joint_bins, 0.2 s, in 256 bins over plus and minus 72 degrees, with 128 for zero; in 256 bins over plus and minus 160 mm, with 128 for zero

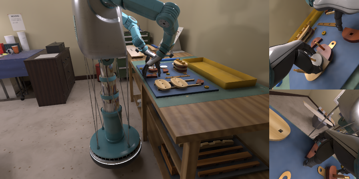R joints 67 43 -112 94 104 -68 -121, 261 -228 889, 0 0 -100, -96 27 0, 81, tips 15 -1 124, 21 94 125, 5 94 126. L joints 62 3 -115 94 16 -66 94, 335 -85 897, 0 0 -100, -89 45 0, 49, tips 15 -13 125, 21 -77 126, 4 -78 125. Torso joints 467. Base. Camera -218 -1164 1266, 32 85 -41, 93 -37 -5

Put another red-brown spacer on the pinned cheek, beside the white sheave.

128 128 128 128 128 128 128 167 128 137 128 128 119 128 128 119 128 128 128 128 128 128 128 128 95 126 142 130 128 120 130 128 123 129 128 128 128 128
